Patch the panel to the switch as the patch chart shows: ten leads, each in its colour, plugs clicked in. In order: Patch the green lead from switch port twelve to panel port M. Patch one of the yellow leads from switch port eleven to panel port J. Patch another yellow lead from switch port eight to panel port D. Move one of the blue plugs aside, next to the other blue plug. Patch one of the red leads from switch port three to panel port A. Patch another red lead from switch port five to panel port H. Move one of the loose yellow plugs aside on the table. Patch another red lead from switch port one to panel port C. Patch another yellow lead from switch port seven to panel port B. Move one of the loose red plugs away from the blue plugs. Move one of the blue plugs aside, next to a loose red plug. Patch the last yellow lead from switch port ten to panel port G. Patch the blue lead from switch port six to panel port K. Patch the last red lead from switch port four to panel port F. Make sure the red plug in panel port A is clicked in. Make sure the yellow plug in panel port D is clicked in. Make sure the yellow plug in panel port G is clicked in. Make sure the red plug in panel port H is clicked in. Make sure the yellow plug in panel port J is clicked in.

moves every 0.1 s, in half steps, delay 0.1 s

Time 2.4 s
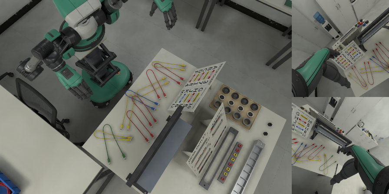C569 R428695337500600501573501432096t515488623i521606624m504606625r487607622l472604602e354708366 L519677416500600500425500567096t515512623i521394624m504394625r487393622l472396602e472690481

hold
Lm500502500
Li498500500m500519499r500511501l500502501
Li496500500m500544485r500542494l502524507
Li495500500m501555462r502564467l506554496
Lm502542456r503552448l507562468
Li498500500m502519468r502523455l504538454
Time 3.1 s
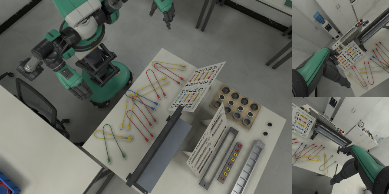C569 R428695337500600501573501432096t515488623i521606624m504606625r487607622l472604602e354708367 L519677416500600500425500567076t515512623i517395624m505447600r488449604l476436606e472690481

Lm501504487r501503476l502512462
Lm501501494l500500484
Lm500500495r500501497l501500495
Rm500498500 Lr500500498
Ri498500500m500481499r500489501l500498501 Lm500500498
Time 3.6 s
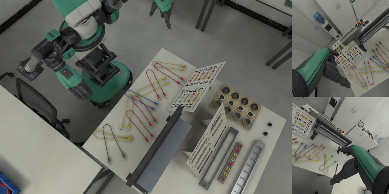C569 R428695337500600501573501432096t515488623i521606624m504606625r487607622l472604602e354708366 L519677416500600500425500567072t515512623i516395624m506456575r490460567l479461561e472690481

Ri496500500m500456485r500458494l502476507 Ll500500499
Ri495500500m502444462r502436467l506446496
Rm502458456r503448447l507438468
Ri498500500m502482468r502476456l504462454
Rm501496486l502488462
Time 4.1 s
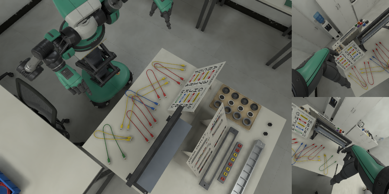C569 R428695337500600501573501432072t515488623i516604624m506545585r490540581l478542587e354708366 L519677416500600500425500567072t515512623i516395624m506456574r490460566l479461560e472690481

Rm500499494l500500484
Rm500500496r500501495l501500495
Rm500500497r500500498
Rr500500498 L503508496502504498500
Rr500500498l500500499 L508522489506508499500
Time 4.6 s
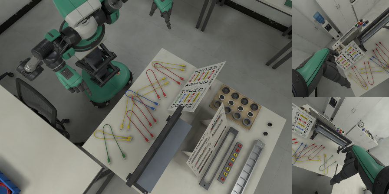C569 R428695337500600501573501432072t515488623i516605624m506544575r490540568l479539560e354708366 L519677416500600500426500567072t515512623i516395624m506456574r490460566l479461560e472690481

Rr500500498 L513540480509514497500
L519556471513520496500
L522570467515526494500
R500498502 L520586463517532493500
L517596460516538490500
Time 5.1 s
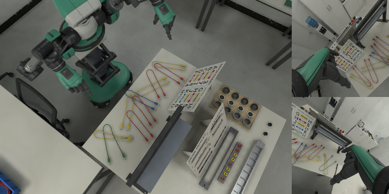C569 R428696337500600501573501432072t515488623i516605624m506544575r490540566l479539559e354709366 L523690410504599510437495578072t515512623i516395624m506456574r490460566l479461560e477694481

L512606462516544490500e562552516
L508614465516548488500e562560518
L501616470512552488500e563564527
L496612477507556485500e561566536
L492598487501558482500e557568548
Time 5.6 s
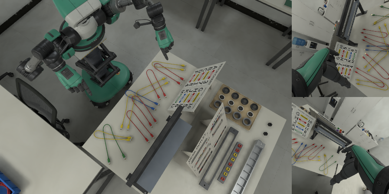C569 R428696337500600501573501432072t515488623i516605624m506544575r490540566l479539559e354708366 L526718401520596518472488595072t515512623i516395624m506456574r490460566l479461560e492706486

L492586497495560479500
L489570506488560476500
L488556514484560473500
L484544522481558470500
L479532527479554470500
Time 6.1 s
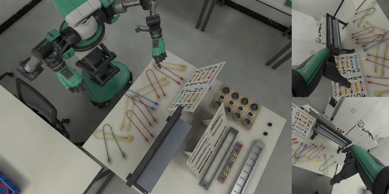C569 R428695337500600501574501432072t515488623i516605624m506544575r490540566l479539559e354708366 L524736400545589495521495598072t515512623i516394624m506456574r490460566l479461560e504722501

L473524530477548470500
L468516531477542470500
L465514529481538470500
L465510527482532473500
L466508525486526475500
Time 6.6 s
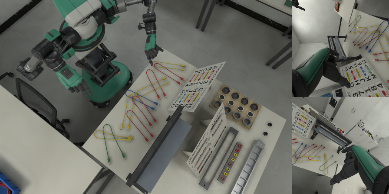C569 R428695337500600501574501432072t515488623i516605624m506544575r490540566l479539559e354708366 L517741406558571459556502583072t515512623i516394624m506456574r490460566l479461560e507734521

L470504521489520482500
L477504516492516487500
L484504510495510491500
L493500505497504495500
hold
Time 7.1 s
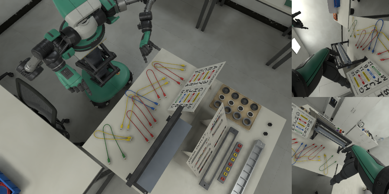C569 R428695337500600501573501432072t515488623i516605624m506544575r490540566l479539559e354708366 L511742410560559446568500574072t515512623i516394624m506456574r490460566l479461560e506739531

L500500500
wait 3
R504500503502498498500
R511502506505496495500
R522506514510494487500
R533508522515490482500
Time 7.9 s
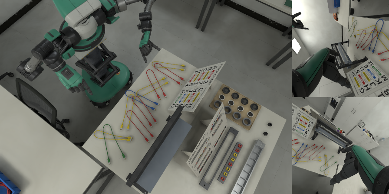C569 R429696338501600502574501433072t515488623i516605624m506544575r490540566l479539559e355709366 L511742410560559445568500574072t515512623i516394624m506456574r490460566l479461560e506739531

R543510532522486475500
R550508543527482470500
R554508554536480467500
R554506564544478467500
R551504571552476466500
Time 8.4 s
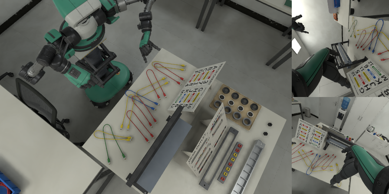C569 R441698347520595522582496442072t515488623i516605624m506544575r490540566l479539559e354714363 L511742410560559445568500574072t515512623i516394624m506456574r490460566l479461560e506739531

R544498578558474465500
R535490583567474464500
R525478583577474466500
R512464575584476469500
R498452562594478473500
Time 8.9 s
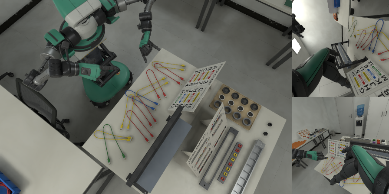C569 R452695368535562570591496459072t515488623i516605624m506544575r490540566l479539559e354726359 L511742410560559445568500574072t515512623i516394624m506456574r490460566l479461560e506739531

R485440542601478476500
R475434518608480481500
R469432491614480486500
R466436462619482493500
R468448436622482500500
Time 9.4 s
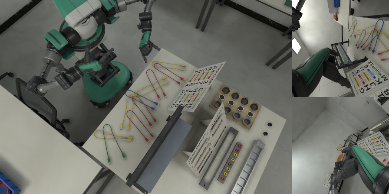C569 R448678378526480595597506475072t515488623i516605624m506544575r490540566l479539559e349741357 L511742410560559445568500574072t515512623i516394624m506456574r490460566l479461560e506739531

R474466413625482506500
R483492396626480513500
R494520388625480519500
R504550389622480524500
R515580399619480530500
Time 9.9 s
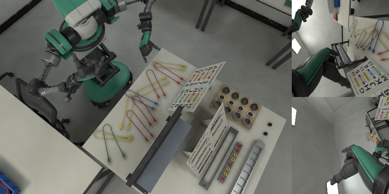C569 R443669354520408533597523506072t515488623i516605624m506544575r490540566l479539559e340753359 L511742410560559445568500574072t515512623i516394624m506456574r490460566l479461560e506739531

R522606414616480533500
R527628434611480539500
R530648454607480542500
R525660474602484543500e463504518
R518666491596486546500e469506517
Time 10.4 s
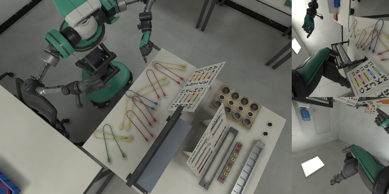C569 R449697331548428450585524547072t515488623i516605624m506544575r490540566l479539559e330758364 L511742410560559445568500574072t515512623i516394624m506456574r490460566l479461560e506739531

R509664508586488547500e471500515
R501654520578490545500e471490514 L500498500
R491644529570494544500e476488512 Le500494502
R484626534562494541500e478486511
R480612537555496537500e482486509
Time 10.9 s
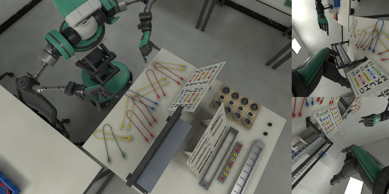C569 R451740332568500427573511568072t515488623i516605624m506544575r490540566l479539559e322757367 L511742410560559445568500574072t515512623i516394624m506456574r490460566l479461560e506739531

R477596539547496534500e485488508
R475580539541496531500e489486506
R478566537536496528500
R481550531529498523500
R484538526522498516500
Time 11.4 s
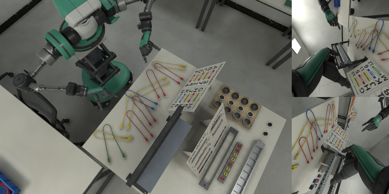C569 R446765342564546438569502573072t515488623i516605624m506544575r490540566l479539559e319754369 L511741410560559445568500574072t515512623i516394624m506456574r490460566l479461560e505738532

R487526518514498511500
R492514511507498507500
hold
R500500502
hold
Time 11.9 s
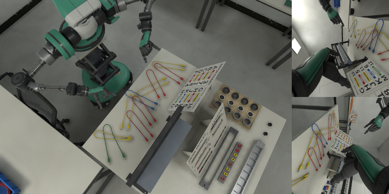C569 R443771347560558445568500574072t515488623i516605624m506544575r490540566l479539559e318751370 L511742410560559445568500574072t515512623i516394624m506456574r490460566l479461560e505738532

R500500500
Re504508499
R498490500e504522501 L498490502e503510494
R498474502e510534504 L498472502e502514486
R498454502500502498500e513528506 L497454504498500498500e499508482
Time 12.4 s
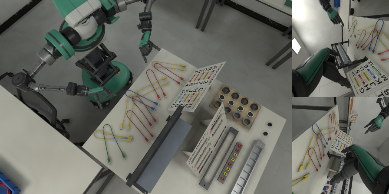C569 R443771347560559445568500574072t515488623i516605624m506544575r490540566l479539559e318753370 L511741410560559445568500574072t515512623i516394624m506456574r490460566l479461560e506739531

R498442502e517514507 L497444504e498500477
R498448502500500500500e519504505 L500448502500500500500e496502473
R500454500e519498507 L502456498e495500471
R502472498e514492511 L505472497e489502478
R502490498502500502500e511498510 L503492496502500500500e491512482
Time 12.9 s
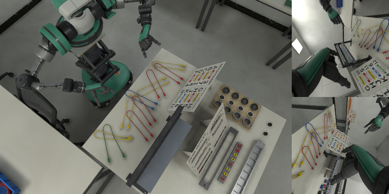C569 R442759347560558445568500574072t515488623i516605624m506544575r490540566l479539559e323757371 L511728410560558445568500573072t515512623i516394624m506456574r490460566l479461560e505740525

R500502498e505502505 Le496514487
hold
hold
hold
R500496502
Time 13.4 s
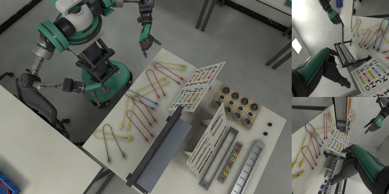C569 R443758347559559445568500574072t515488623i516605624m506544575r490540566l479539559e324757372 L511728410559559445568500573072t515512623i516394624m506456574r490460566l479461560e504742523

Le499512492
Le496534475
Le493554458
L502500500e488562447
L502500500e483564441
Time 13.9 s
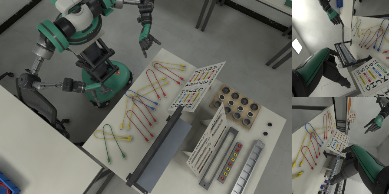C569 R443758347559559445568500574072t515488623i516605624m506544575r490540566l479539559e324756372 L511727410559559445568500573072t515512623i516394624m506456574r490460566l479461560e503747518

Le478560436
L500498500500498500500e473558433
Le467554428
L500500500e462548425
Le466536436
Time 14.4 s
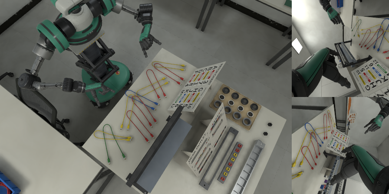C569 R443758347559559445568500574072t515488623i516605624m506544575r490540566l479539559e324757372 L511728410559559445568501573072t515512623i516394624m506456574r490460566l479461560e497762503

hold
L500498502
hold
hold
hold
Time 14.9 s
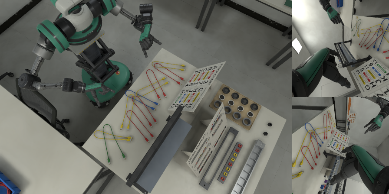C569 R443758347559559445568500574072t515488623i516605624m506544575r490540566l479539559e324757372 L511728410559559445568500573072t515512623i516394624m506456574r490460566l479461560e493767495

R498506502500498500500t500503501i500497501 L496508497t500497501i500503501
R497514506500494500500t500509501i500492501 L491522494500502500500t500491501i500508501
R496528512500490500500t500511501i500489501 L484546489500504500500t500489501i500511501
R493540517500484500500t500512500i500488500 L476566484500506500500t500488500i500512500e471548514
R490554523500480502500t500511500i500487500 L469586481500508500500t500489500i500513500
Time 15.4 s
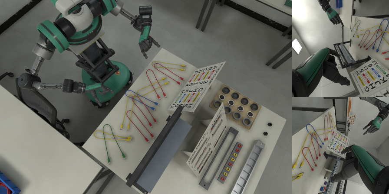C569 R443760348561559448565500576060t515496624i516597625m506544575r490540566l479539559e323758373 L509732409559559444569500573060t515504624i516403625m506456574r490460566l479461560e491770496

R490564527500476502500t500512500i500487500 L463598480500510500500t500488500i500513500
R489570531500476500500t500514500i500487500 L462606484500510500500t500486500i500513500
R491574533502476500500t500513500i500487500 L464606486500512500500t500487500i500513500
R491568531500478500500t500511500i500488500 L467596491498512500500t500489500i500512500e453550539
R493560527500482500500t500509500i500496500 L473584493500510500500t500491500i500504500e458540532
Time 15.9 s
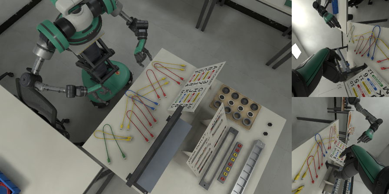C569 R440776355570559461549500587031t515515624i516577625m506544575r490540566l479539559e321765379 L501756404554559440574500567031t515485624i516423625m506456574r490460566l479461560e481784504

R494544521500488500500t500508500i500496500 L480560497500508500500t500492500i500504500
R496528513500492500500t500501500i500496500 L486536498t500499500i500504500
R497512506t501513497i502482496m500500497r500501498l500501498 L494516499t501487497i502518496m500500498r500500498l500499498
R500504502t500501500i499498500m500500499r500501500l501500500 Lt500499500i499502500m500500501r500500499l500499500
Rt501513497i501490497m500500499r500500499l500500499 Lt501487497i501509497m500500499r500500499l500500499
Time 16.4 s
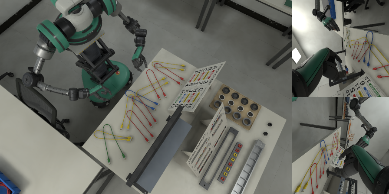C569 R439786360574559468540500592015t515525624i516566625m506544574r490540566l478539559e320770382 L496770403551558437578500563015t515475624i516434625m506456574r490460566l479461559e475790510

Rt499496501i498508502m500500502r500500501l500500501 L500500500t499504501i498492502m500500501r500500501l500500501
Rl500500501
Rm500500501 B501499500
B505494502
Ri500501500 Li500499500 B511487504
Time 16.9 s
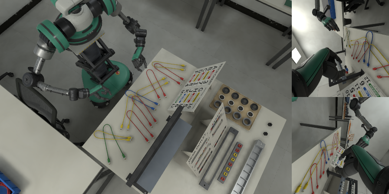C569 R439786360574559468540500592014t515527624i515567625m506544574r490540566l478539559e320769382 L496770403551559437578500563014t515473624i515433625m507456574r490460566l478461559e475790510

B518480505
B524474506
B529468508
B534463511
B538459512
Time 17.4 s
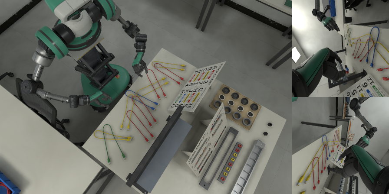C569 R442786347575559469538500592015t515526624i515568625m506544574r490540566l479539560e322769367 L497770391552559438577500564015t515474624i515432625m507456574r490460566l478461559e474790497

B542455513
B544452513
B546450513
B546449513
B546449514
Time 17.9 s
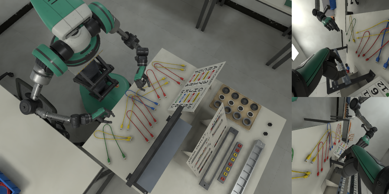C569 R448786319576559473534500594015t515526624i515568625m506544574r490540566l479539560e328769334 L502770365554559440574500567015t515474624i515432625m507456574r490460566l478461559e474790471

B545450514
B544453513
B541456512
B537460511
B532464509
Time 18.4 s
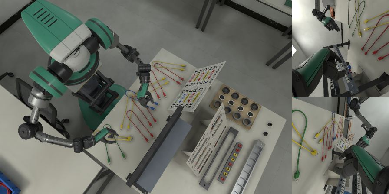C569 R456787289577559476530500596015t515526624i515568625m506544574r490540566l479539560e335769298 L507770338557559443571500571015t515474624i515432625m507456574r490460566l478461559e475790442

B526470508
B521477506
B515484505
B509491502
hold
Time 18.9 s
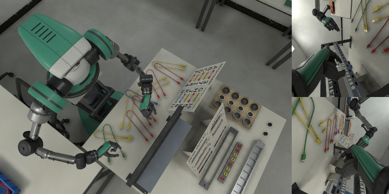C569 R461787272578559478527500596015t515526624i515568625m506544574r490540566l479539560e340769278 L511770322559559444569500572015t515474624i515432625m507456574r490460566l478461559e476790426

hold
hold
hold
hold
hold
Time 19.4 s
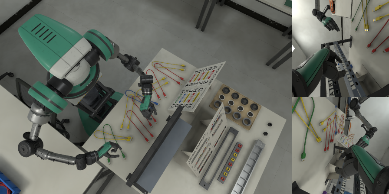C569 R461786272578559478527500596015t515526624i515568625m506544574r490540566l479539560e340769277 L511770322559559444569500573015t515474624i515432625m507456574r490460566l478461559e476790425

hold
hold
R497506504500498500500 L496508499
R497516508500496500500 L490522498500502500500
R495534517500492498500 L482544499500506500500
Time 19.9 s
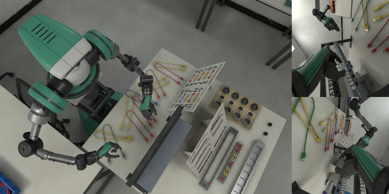C569 R461787272578559478527500596015t515526624i515568625m506544574r490540566l479539560e340770277 L511771322559559444569500573015t515474624i515432625m507456574r490460566l478461559e476791425

R494550525500488498500 L476562500498508498500
R494568537500484498500 L469584503498512498500
R495576544498482500500 L466596507498516498500e450522544
R500582551498480500500 L467604515500520500500e452518547
R503582553500482500500 L470602519500522500500
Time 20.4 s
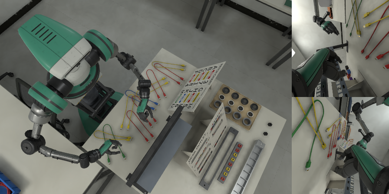C569 R460800279581558487516500599015t515526624i515568625m506544574r490540566l479539560e340775282 L505787322554557439575500567015t515474624i515432625m507456574r490460566l478461559e467795433

R508574552500484500500 L476594522502520500500
R507562546500486502500 L480578523502518502500
R507544534500490502500 L487554518502514502500
R504528523500494502500 L492534513502510502500
R502512511500496500500
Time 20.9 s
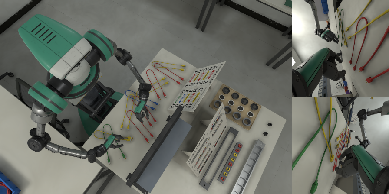C569 R461817292581558498503500600015t515526624i515568625m506544574r490540566l479539560e343782287 L498809327544558432584500554015t515474624i515432625m507456574r490460566l478461559e461796442

L498506502500502500500
L500500500
hold
hold
hold
R496504501500502500500
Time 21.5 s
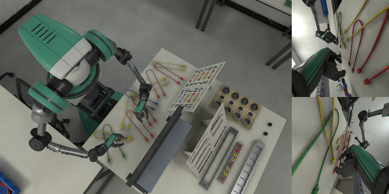C569 R462819293581558499501500600015t515526624i515568625m506544574r490540566l479539560e344783287 L498811328542558431585500552015t515474624i515432625m507456574r490460566l478461559e461796443

R490508500
R484518501500502502500
R481526503500502502500
R483532503
R488532500500502500500
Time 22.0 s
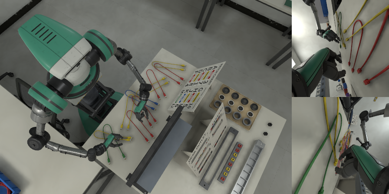C569 R458823293581559498503500600015t515526624i515568625m506544574r490540566l479539560e342783289 L498811328542558431585500552015t515474624i515432625m507456574r490460566l478461559e461796443

R494524489
R498516477
R499506467
R500500465
R499492469
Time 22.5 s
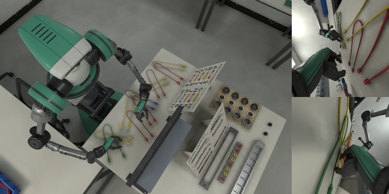C569 R457827289581559497503500600015t515526624i515568625m506544574r490540566l479539560e342784290 L498811328542558431585500552015t515474624i515432625m507456574r490460566l478461559e461796443

R500486478
R501476492
R507470507
R517472519e504494488
R526478527
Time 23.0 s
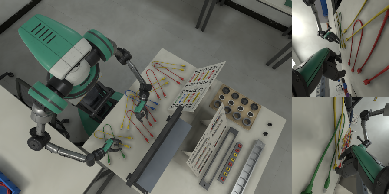C569 R458822286581559497503500600015t515526624i515568625m506544574r490540566l479539560e342783288 L498811328542558431585500552015t515474624i515432625m507456574r490460566l478461559e461796443

R532482530
R532484530
R526488525
R517492517
R507496507
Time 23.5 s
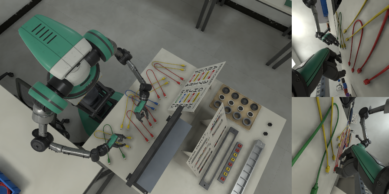C569 R465819293581559497503500600015t515526624i515568625m506544574r490540566l479539560e347784287 L498811328542558431585500552015t515474624i515432625m507456574r490460566l478461559e461796443

hold
hold
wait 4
R501504496500506500500
R502508490500512500500
R505512483500520500500
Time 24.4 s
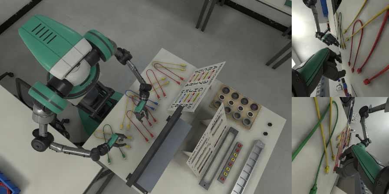C569 R466819292581559495506500600015t515526624i515568625m506544574r490540566l479539560e347784287 L498811328542558431585500552015t515474624i515432625m507456574r490460566l478461559e461796443

R506516477500528500500
R506520475502530500500
R506520477500528500500
R503522484500520500500
R501522492
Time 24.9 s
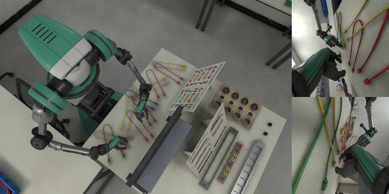C569 R467824286578559478527500596015t515526624i515568625m506544574r490540566l479539560e345785290 L498811328542558431585500552015t515474624i515432625m507456574r490460566l478461559e461796443

R500518498500504500500
R500512500
hold
hold
hold
